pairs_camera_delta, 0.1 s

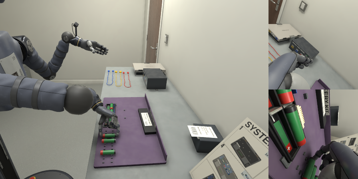R -121 215 768, 4 95 -32, 100 -1 10, 39, tips 14 10 125, 15 84 125, 7 44 71, -10 40 63, -21 39 57. L -221 -251 1027, 72 63 -29, -55 28 -78, 96, tips 15 12 123, 21 -106 124, 4 -106 125, -13 -107 122, -28 -104 102. Camera 566, 4 -90 -44

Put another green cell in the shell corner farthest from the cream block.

R: position x=+0 y=-3 z=-1 rotation rx=+0.0 ry=-0.1 rz=+0.1 grip=-15 thumb thumb_x=+2 thumb_y=+18 thumb_z=-2 index index_x=+1 index_y=-18 index_z=-2 middle middle_x=+0 middle_y=+0 middle_z=-3 ring ring_x=+0 ring_y=+0 ring_z=-2 little little_x=+1 little_y=+1 little_z=-2 | L: position x=+0 y=+0 z=+0
